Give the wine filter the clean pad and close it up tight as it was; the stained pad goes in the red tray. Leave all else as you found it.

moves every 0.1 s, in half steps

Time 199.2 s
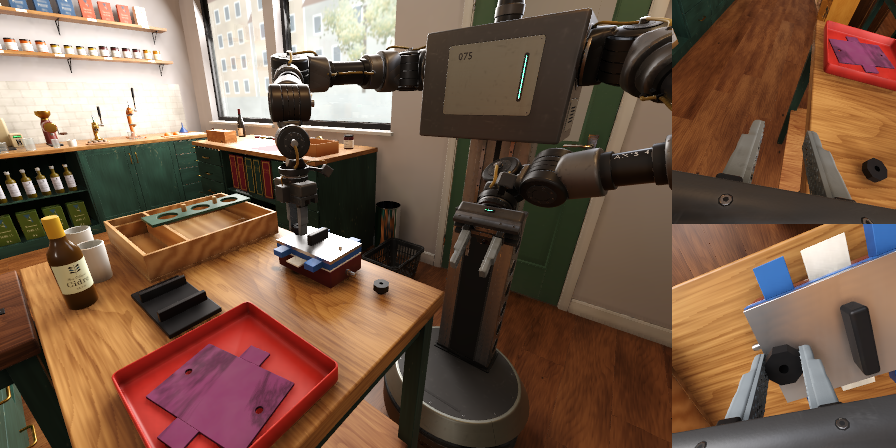C522 R474575424500600500566500425031e468483480 L554568365446554436424500565038e630514342

R500500500500496500500
R500500500500488500500
R500500500502474500500
R500500500502438500500
R502500500500402500500
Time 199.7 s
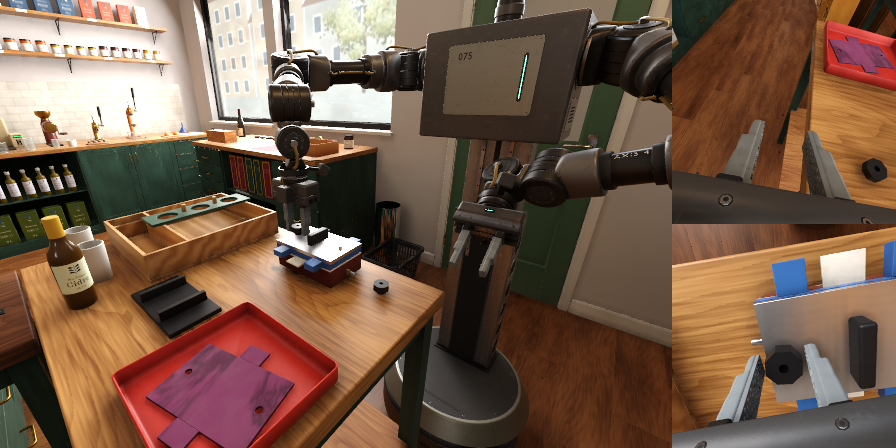C522 R474575424500600501585500447041e469482479 L554568365445554436424500565038e630514342

R502500502500382500500e502474494
R500500502500378500500
R500498500500376500500
R500498500500378500500
R500498500500376500500e507474487
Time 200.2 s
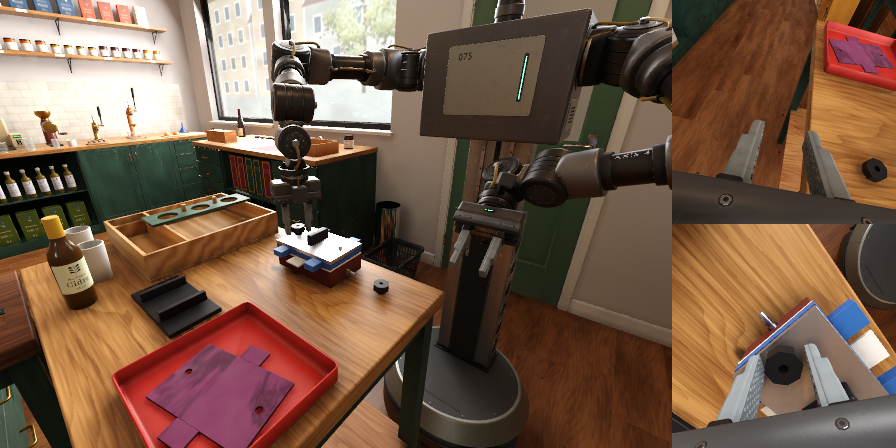C522 R474575424500600500589500545041e469477478 L554568365446554436424500565038e630514342

R500500500500376500500 Le500498500
R500500500500376500500
R500502500500378500500
R500498498500376500500
R502498500500376500500e505488492
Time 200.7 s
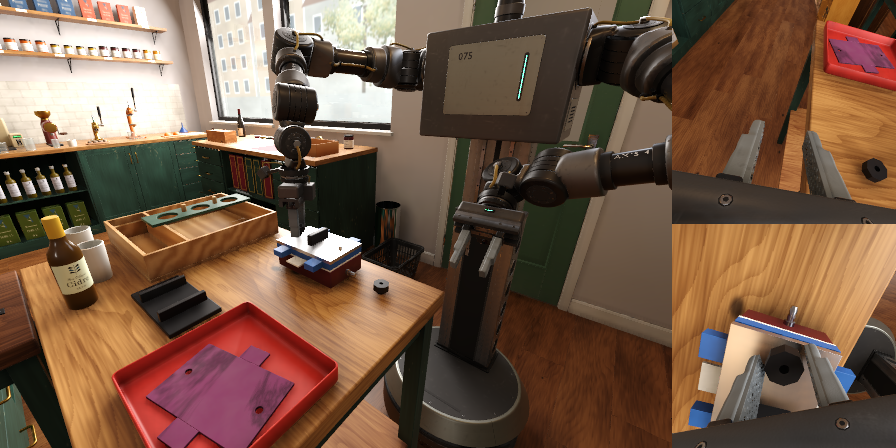C522 R474575424500600500506500600041e471472475 L554568365445554436424500565038e630514342

R500498502500376500500e502496498
R500500502500378500500e498500504
R500500502500378500500e500502500
R500500500500376500500e500500500
R500500500500378500500e500502500
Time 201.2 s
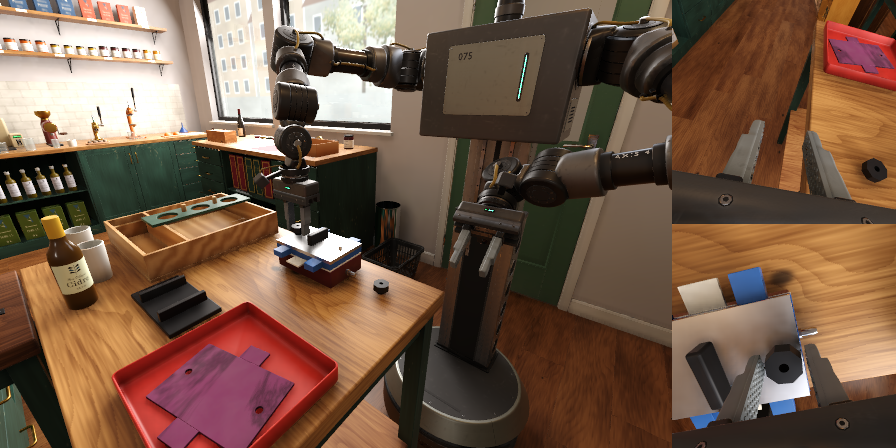C522 R474575424500600500417500556041e471471475 L554568365445554436424500565038e630514342

R500500500500378500500
R500500500500376500500e500500500
R500500500500376500500e500500500
R500500500500378500500e498506502
R500500500500378500500
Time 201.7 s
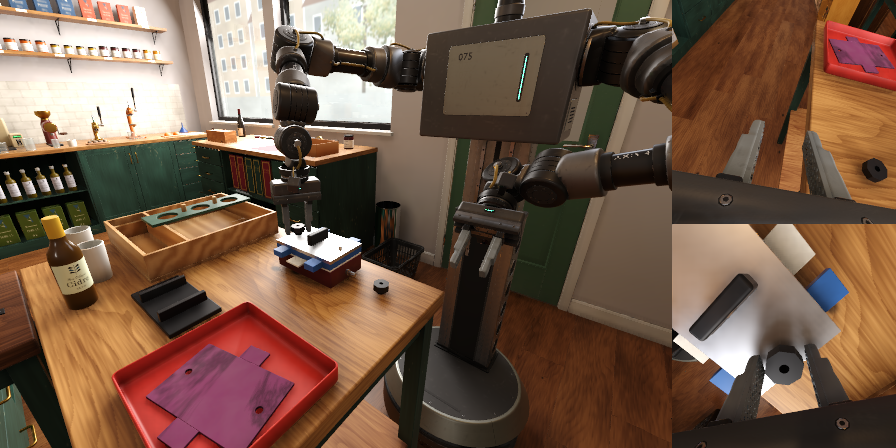C522 R474575424500600500409500457041e471471475 L554568365445554436424500565038e630515342

R500500500502376500500e498504502
R500500500502376500500
R500498500500376500500
R500498500500384500500
R502500502500422500500
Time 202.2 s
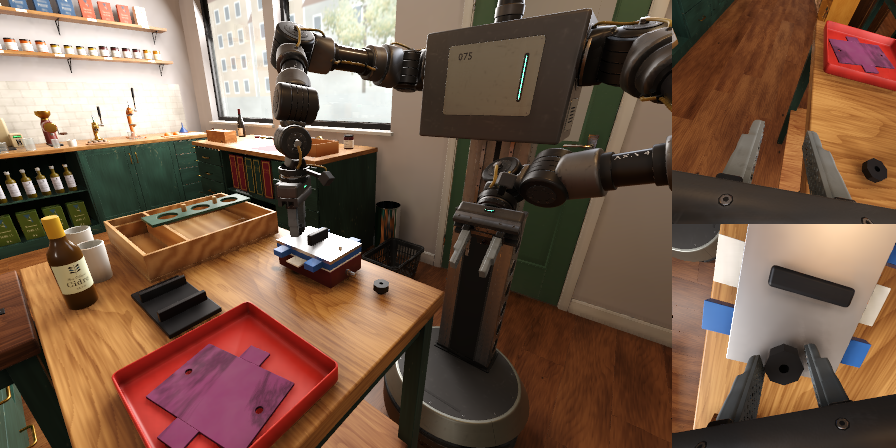C522 R474575424500600500487500401041e472469474 L554568365445554436424500565038e630515342

hold
R500500500
hold
hold
hold
R502500500500500500460
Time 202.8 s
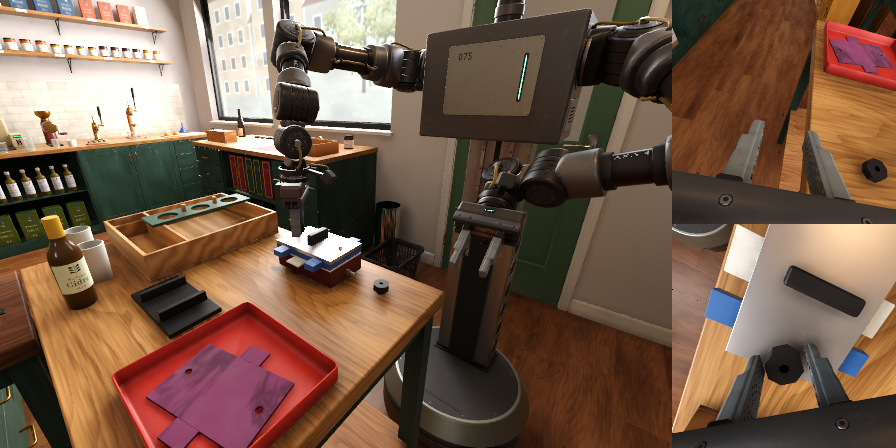C522 R474575424500600500494500400041e472468474 L554568365445554436424500565038e630515342

R502500500500502500500
R500500500500512500500
R500500500500528500500
R500500500500564500500
R500500500500602500500
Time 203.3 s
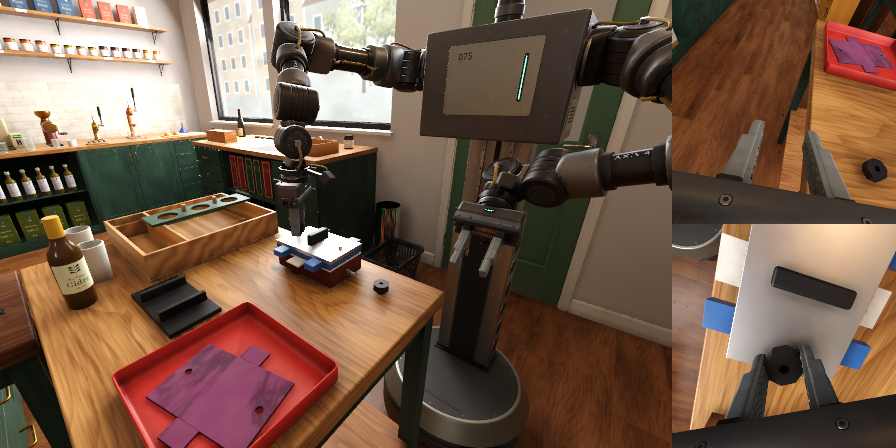C522 R474575424500600500475500403031e472469474 L554568365445554436424500565038e630515342

R500500500500624500500
R500500500500630500500
R500498500500628500500
R500498500500630500500
R500498500500630500500
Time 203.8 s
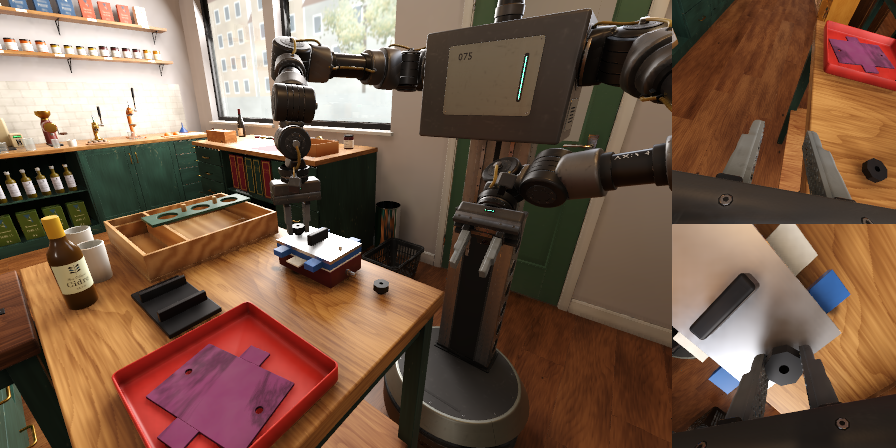C522 R474575424500600501406500465031e470476477 L554568365445554436424500565038e630515342

R500498500498632500500e495518510
R500498502498630500500 Le500496498
R500498500500630500500
R500498500500630502500e498514502
R500498500500624502500e500502500
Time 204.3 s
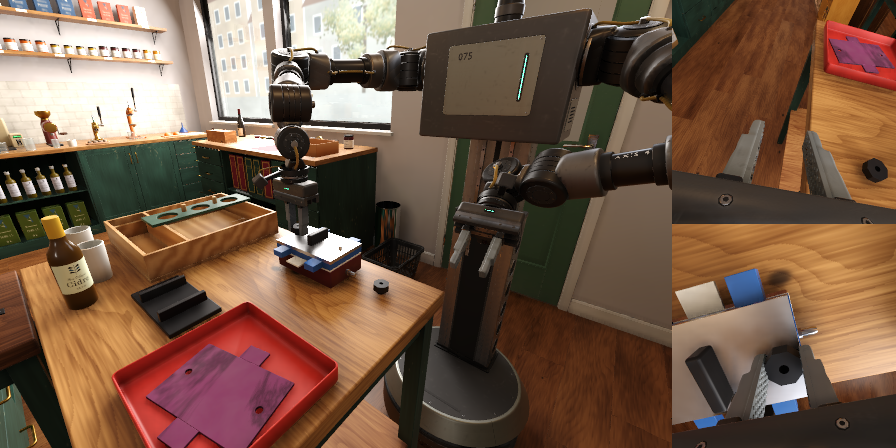C522 R474575424500600500434500575031e469481479 L554568365445554436424500565038e630514342

R500498500500598502500 Le500500500
R500498500500566502500
R500498500500546502500e500498498
R500498502500540502500e500490496
R500498502500540502500
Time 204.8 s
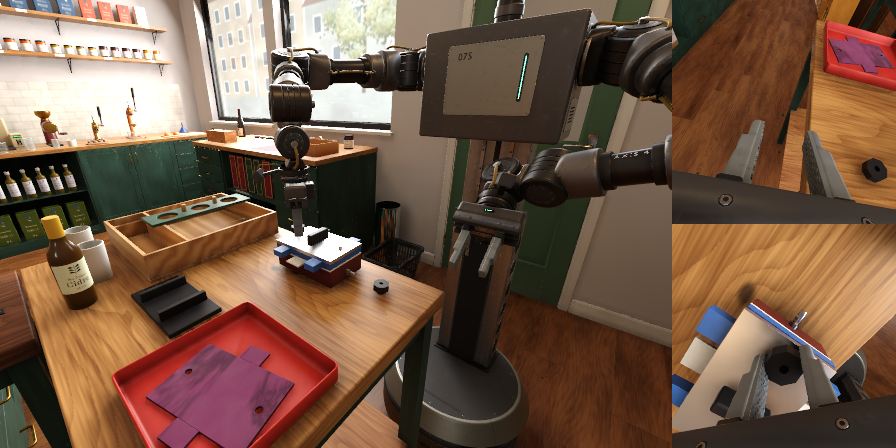C522 R474575424501600500487500599031e469481479 L554568365445554436424500565038e630514342

R500498500500540502500
R500498500500540502500
R500498500500542502500
R500498500500542502500
R500498500500542502500e502492500
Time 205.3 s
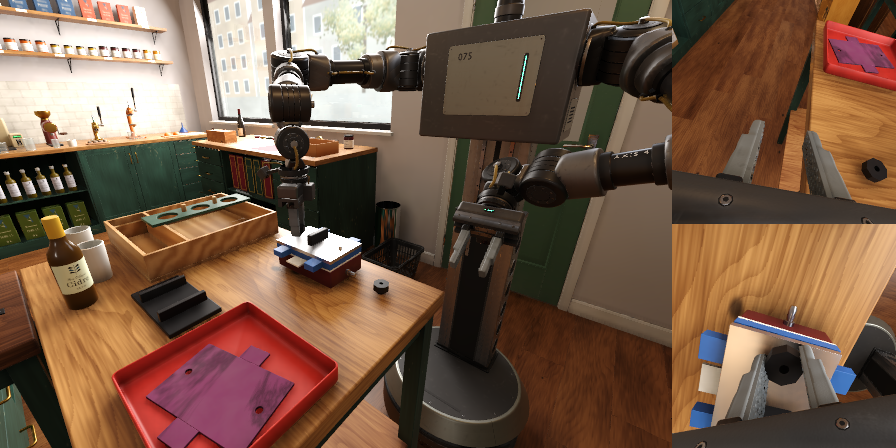C522 R474575424501600500522500598031e469482479 L554568365445554436424500565038e630514342

R500498500500540502500e502482494
R500498500500538502500
R500498500500530502500
R500498500500522502500
R500498500500516502500
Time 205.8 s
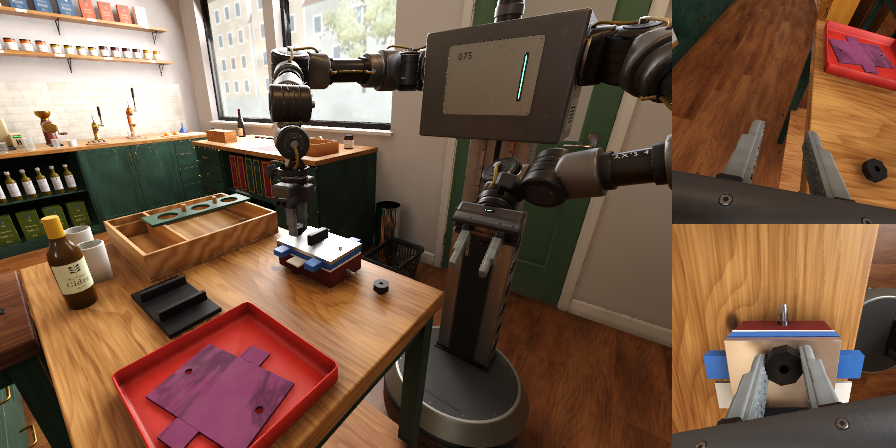C522 R474575424501600500548499588031e469481479 L554568365446554436424500565038e630514342

R500498500500516502500
R500498500500516502500
R500498500500516502500
R500500500500496500500
hold
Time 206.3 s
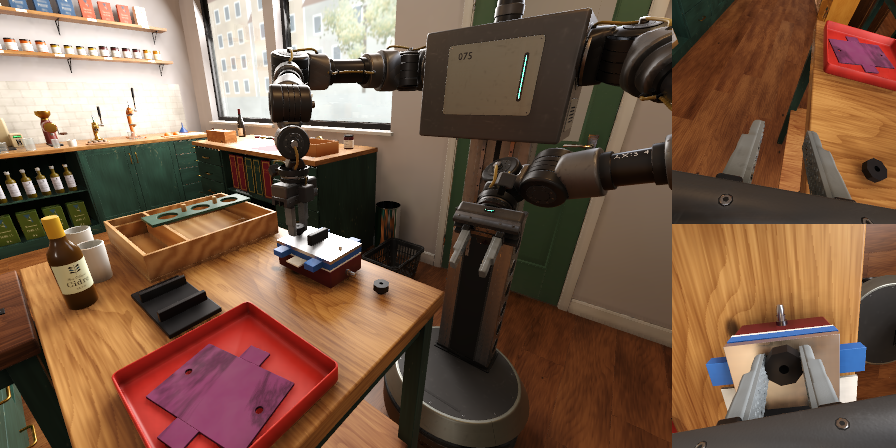C522 R474575424500600500556499583031e469481479 L554568365445554436424500565038e630514342

hold
hold
hold
R500500500500500500515
hold
hold
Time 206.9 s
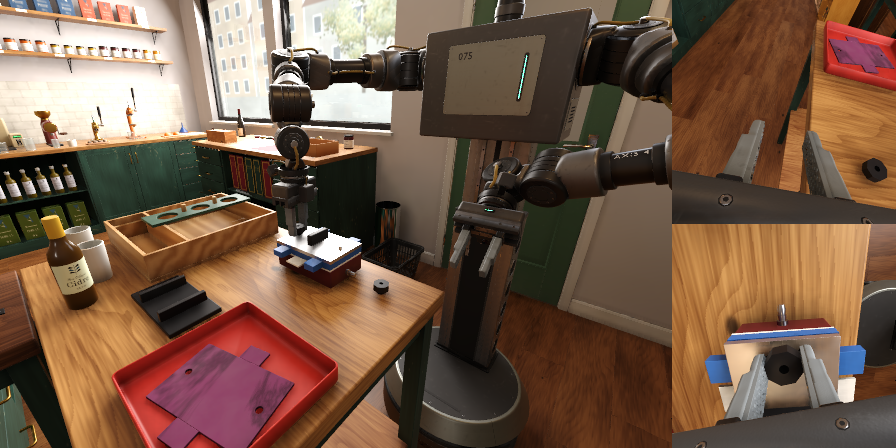C522 R474575424500600500553499585039e469481479 L554568365445554436424500565038e630514342

hold
R502492502
R502474502
R506452496500494500500e502458498
R517436485500476500500e509436485
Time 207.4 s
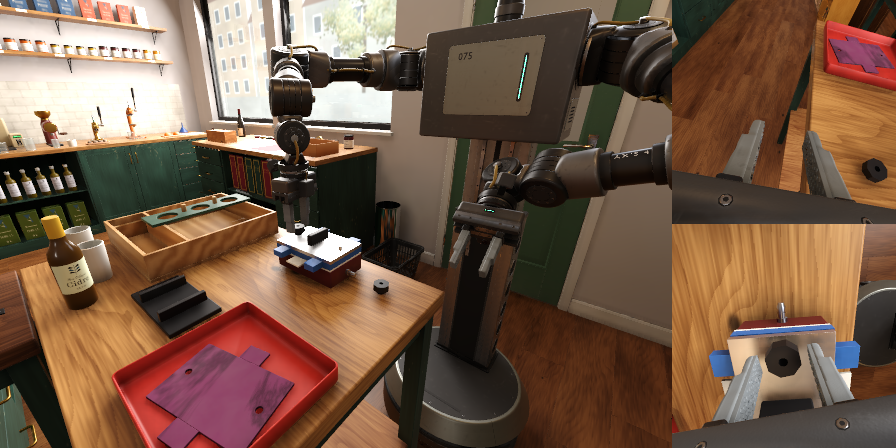C522 R474571424500600500552500585046e469478479 L554568365445554436424500565038e630514342

R536436471500456500500e516434473
R557452456500436500500
R568474447500422500500
R572492441500414500500
R572504443500414500500
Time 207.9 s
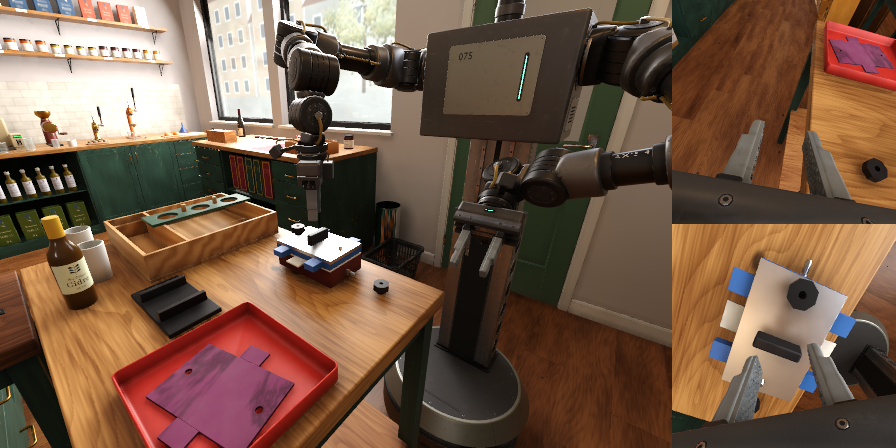C522 R487561414500600500501500600046e475468468 L554568365445554436424500565038e630514342

R572512443500416500500
R572516445500416500500
R572522443500414500500
R572530443500414500500
R572538443500414500500
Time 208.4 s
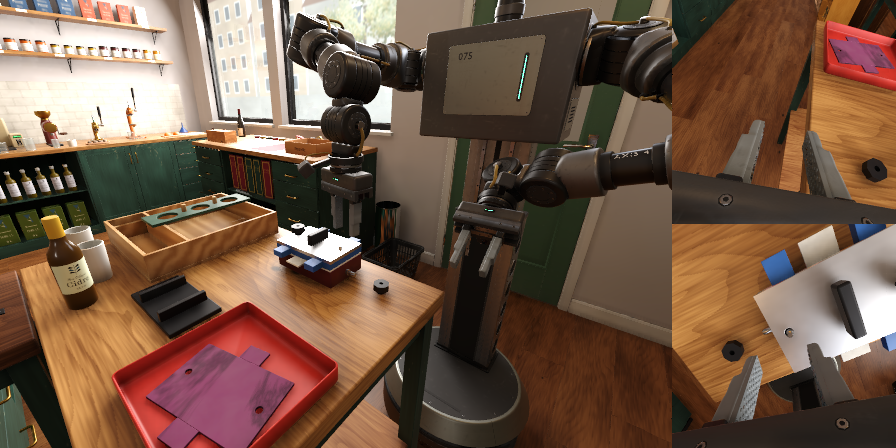C522 R505565400500600501434499576046e487469451 L554568365446554436424500565038e630514342

R572548445498416500500
R568560447498420500500
R561570452498428498500
R542566467500450500500
R523554480500472500500
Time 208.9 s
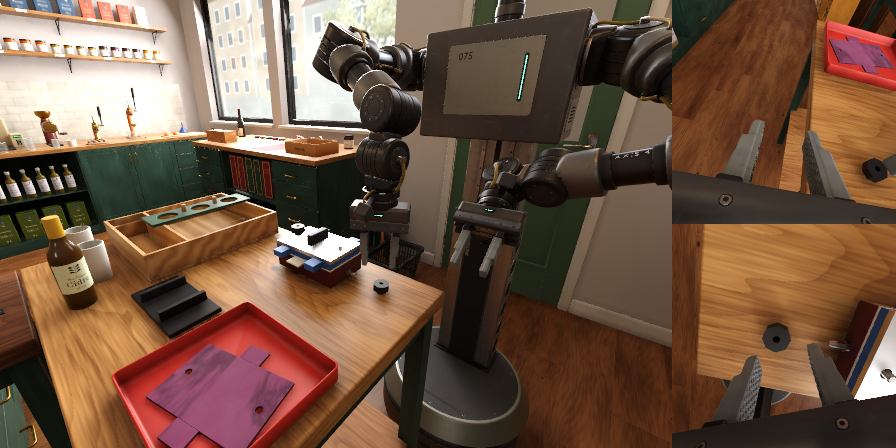C522 R520580388500600500403500523046e503477437 L554568365446554436424500565038e630514342

R508530493498488500500
hold
hold
hold
R500518500
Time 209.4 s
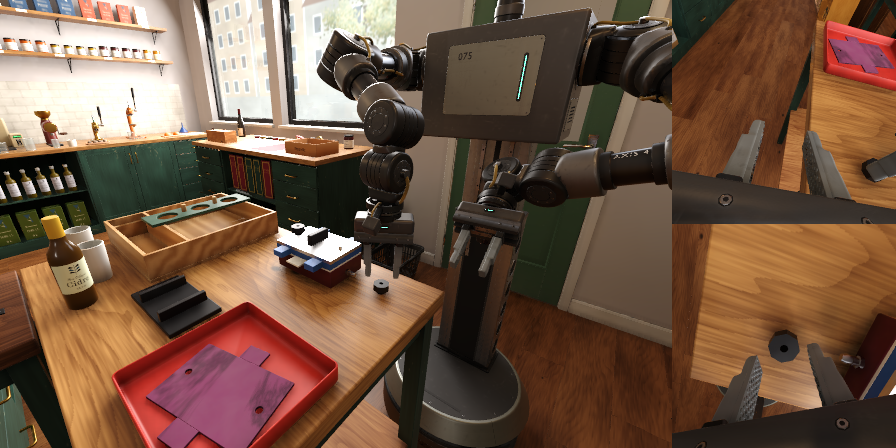C522 R521584387500600500402500518046e504480436 L554568365445554436424500565038e630514342

R500538500500502500500
R500548500
R500540500
R500524500
hold
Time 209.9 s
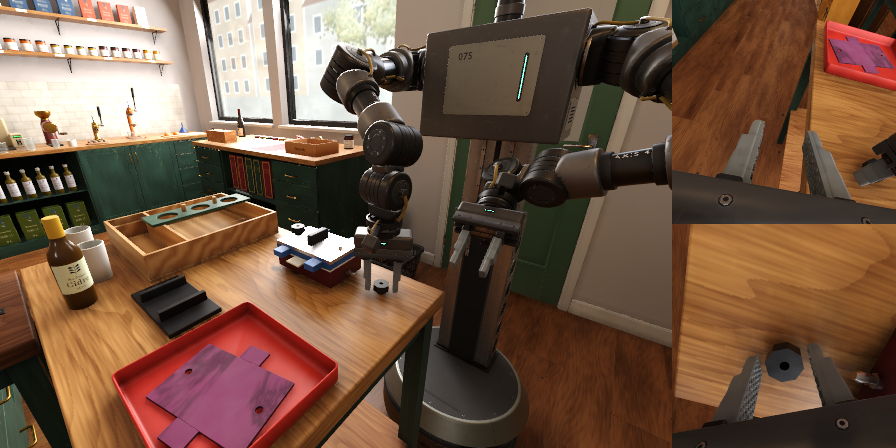C522 R521592387500600500402500519046e506487435 L554568365446554436424500565038e630514342

hold
hold
R500500502500500500460
R498500502500500500460
R500500500500500500460
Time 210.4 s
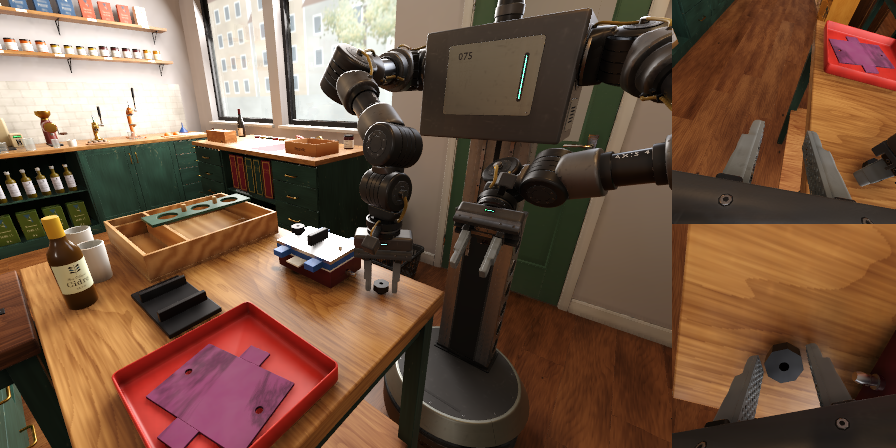C522 R521592387500600500402500519036e506487435 L554568365445554436424500565038e630514342

R500498500500500500460
R500500500500500500469
hold
R500488500
R498464502500496500500
